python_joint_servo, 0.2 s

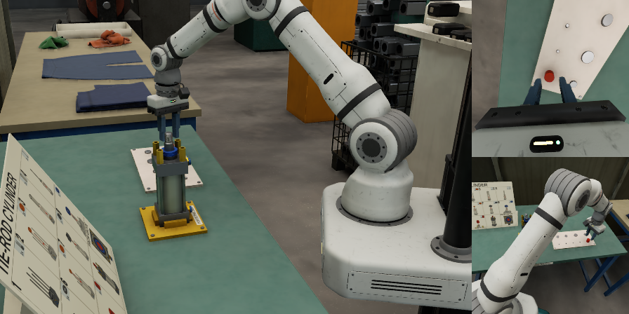R joints 30 43 82 1 55 10, 605 -307 57, 0 1 -100, 64 77 1, 34. Torso joints 474. Base. Camera 229 1040 573, 12 -91 -39, -99 -14 1
arm.servo_j([0.517, 0.749, 1.430, 0.010, 0.962, 0.177])
arm.gripper.move(0.034)
torso.move(0.474)
base.move(0.000, 0.000, 0.000)

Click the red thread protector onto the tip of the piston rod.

arm.servo_j([0.521, 0.764, 1.447, 0.010, 0.930, 0.173])
